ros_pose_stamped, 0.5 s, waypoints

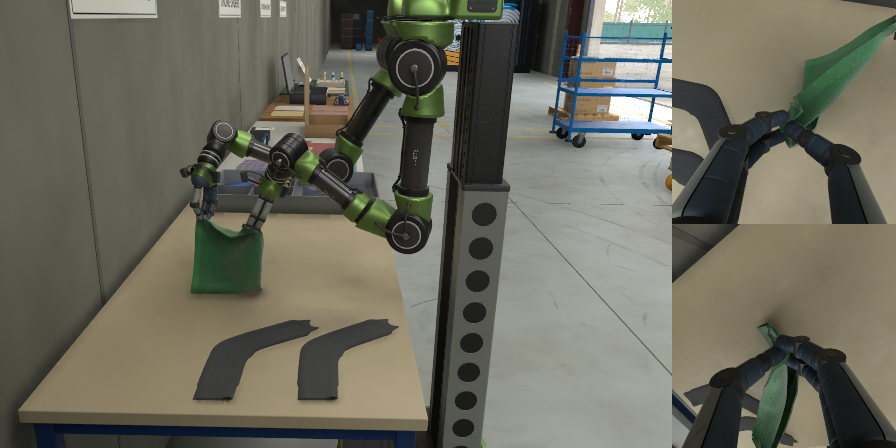R 636 -29 1016, 9 12 -99, -37 -92 -15, 0, tips 0 -7 144, 12 0 146, -12 5 147. L 475 100 1035, 41 10 -90, 10 -99 -7, 0, tips 0 9 144, 12 -4 147, -12 -3 146. Base. Camera 251 1595 1556, 0 -95 -32, -100 -1 2
right_pose: {position: {x: 0.6361, y: -0.0288, z: 1.0165}, orientation: {x: -0.979, y: 0.190, z: -0.031, w: 0.069}}
right_gripper: {position: 0.0000}
right_thumb: {thumb_x: 0.0000, thumb_y: -0.0071, thumb_z: 0.1441}
right_index: {index_x: 0.0115, index_y: 0.0001, index_z: 0.1457}
right_middle: {middle_x: -0.0115, middle_y: 0.0048, middle_z: 0.1473}
left_pose: {position: {x: 0.4751, y: 0.1001, z: 1.0348}, orientation: {x: -0.975, y: -0.042, z: -0.214, w: 0.044}}
left_gripper: {position: 0.0000}
left_thumb: {thumb_x: 0.0000, thumb_y: 0.0088, thumb_z: 0.1439}
left_index: {index_x: 0.0115, index_y: -0.0036, index_z: 0.1467}
left_middle: {middle_x: -0.0115, middle_y: -0.0034, middle_z: 0.1460}
base: {forward: 0.0000, left: 0.0000, turn_left: 0.000}

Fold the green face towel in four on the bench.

right_pose: {position: {x: 0.6399, y: -0.0627, z: 1.0637}, orientation: {x: -0.924, y: 0.371, z: -0.044, w: 0.084}}
right_thumb: {thumb_x: 0.0000, thumb_y: 0.0187, thumb_z: 0.1283}
right_index: {index_x: 0.0115, index_y: -0.0206, index_z: 0.1333}
right_middle: {middle_x: -0.0115, middle_y: -0.0189, middle_z: 0.1340}
left_pose: {position: {x: 0.5045, y: 0.0959, z: 1.0702}, orientation: {x: -0.967, y: 0.053, z: -0.235, w: 0.079}}
left_gripper: {position: 0.0002}
left_thumb: {thumb_x: 0.0000, thumb_y: -0.0168, thumb_z: 0.1288}
left_index: {index_x: 0.0115, index_y: 0.0189, index_z: 0.1335}
left_middle: {middle_x: -0.0115, middle_y: 0.0165, middle_z: 0.1347}
base: {forward: 0.0000, left: -0.0001, turn_left: 0.000}
